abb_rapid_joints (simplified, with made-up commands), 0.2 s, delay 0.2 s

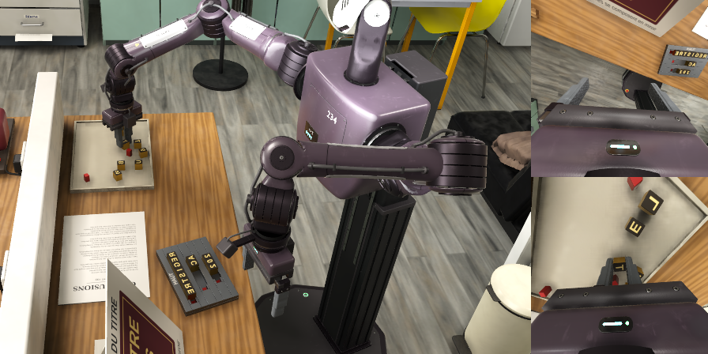R joints 104 69 -126 74 -68 11 -14, 462 -528 851, 0 0 -100, -94 -33 0, 22. L joints 156 45 -147 102 -82 40 127, 457 331 1127, 0 0 -100, 0 -100 0, 110. Torso joints 717. Base. Camera 881 973 2029, -41 -65 -64, -89 45 10
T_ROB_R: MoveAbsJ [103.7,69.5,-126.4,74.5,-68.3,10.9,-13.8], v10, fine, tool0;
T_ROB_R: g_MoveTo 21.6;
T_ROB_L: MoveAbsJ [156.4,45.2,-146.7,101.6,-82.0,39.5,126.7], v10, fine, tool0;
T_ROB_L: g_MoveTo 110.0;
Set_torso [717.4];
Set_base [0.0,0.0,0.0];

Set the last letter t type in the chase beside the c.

T_ROB_R: MoveAbsJ [104.8,69.9,-126.1,75.0,-69.6,10.6,-13.9], v40, fine, tool0;
T_ROB_R: g_MoveTo 0.2;
